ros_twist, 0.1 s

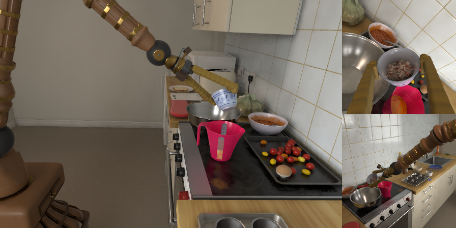R 957 63 1135, 86 5 -51, 40 -67 62, 109. Camera 691 -839 1390, 5 93 -36, 100 -4 4

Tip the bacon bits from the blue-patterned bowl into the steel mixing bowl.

twist: {linear: {x: 0.006, y: 0.076, z: -0.021}, angular: {x: -0.53, y: -0.17, z: 0.39}}
gripper: {position: 0.098}
